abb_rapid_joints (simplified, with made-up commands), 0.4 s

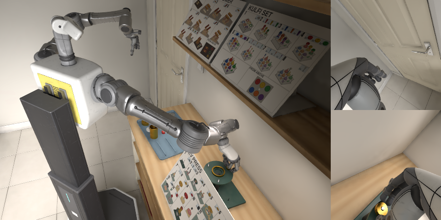R joints -14 80 -8 84 -134 81 -66, 317 -751 120, -1 0 -100, -40 -92 1, 27, tips 15 27 134, 25 72 135, 7 70 135, -11 46 60. L joints 97 47 -71 92 -112 93 -97, 661 82 488, 0 0 -100, -94 -35 0, 104, tips 9 10 133, 25 -112 135, 6 -113 135, -11 -113 131. Torso joints 923. Base. Camera -555 -843 1083, 70 40 -59, 49 -87 1
T_ROB_R: MoveAbsJ [-13.6,80.1,-7.9,83.7,-133.8,81.2,-65.8], v10, fine, tool0;
T_ROB_R: g_MoveTo 27.5;
T_ROB_R: Set_thumb [14.8,27.3,133.8];
T_ROB_R: Set_index [25.4,72.0,135.3];
T_ROB_R: Set_middle [7.0,70.0,135.3];
T_ROB_R: Set_ring [-10.8,46.3,60.0];
T_ROB_L: MoveAbsJ [97.4,47.2,-70.9,91.5,-112.0,93.2,-97.2], v10, fine, tool0;
T_ROB_L: g_MoveTo 103.7;
T_ROB_L: Set_thumb [8.8,9.9,133.1];
T_ROB_L: Set_index [24.9,-112.5,134.8];
T_ROB_L: Set_middle [6.5,-112.6,135.3];
T_ROB_L: Set_ring [-11.4,-113.2,131.3];
Set_torso [922.7];
Set_base [0.0,0.0,0.0];

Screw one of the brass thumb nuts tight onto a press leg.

T_ROB_R: MoveAbsJ [-30.5,89.6,-7.0,89.8,-135.4,44.4,-87.6], v200, fine, tool0;
T_ROB_R: g_MoveTo 28.3;
T_ROB_R: Set_thumb [15.0,27.5,133.7];
T_ROB_R: Set_index [25.4,72.4,135.3];
T_ROB_R: Set_middle [7.0,72.1,135.3];
T_ROB_R: Set_ring [-10.8,44.2,67.3];
T_ROB_L: MoveAbsJ [97.3,47.1,-70.9,91.3,-112.1,93.1,-97.3], v10, fine, tool0;
Set_base [0.0,0.1,0.0];
